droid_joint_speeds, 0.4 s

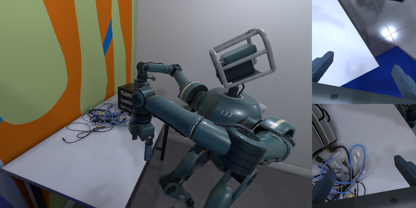R joints 54 112 -40 119 109 -96 0, 270 -464 204, 1 1 -100, -25 97 1, 110. L joints 108 8 -92 78 -72 95 -109, 462 -24 215, 0 0 -100, 0 100 0, 110. Torso joints 261. Camera 658 380 618, -47 -77 -43, -87 47 10

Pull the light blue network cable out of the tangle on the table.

[0.68, -0.14, -0.84, 0.09, -0.30, 0.02, -0.57, 0.00, 0.00, 0.00, 0.00, -0.01, 0.00, 0.01, 0.00, 0.00, -0.004]
